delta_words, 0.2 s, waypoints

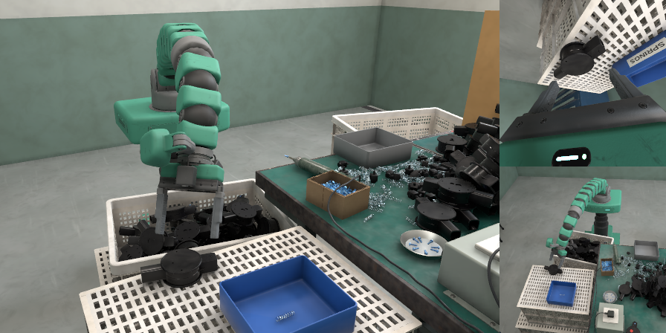R -117 421 679, -8 84 -54, 98 -3 -19, 94. Camera 473, 0 40 92, 100 0 0

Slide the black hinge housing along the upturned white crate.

R up 2 away 1 tipnear 1 cw 8 tipleft 1
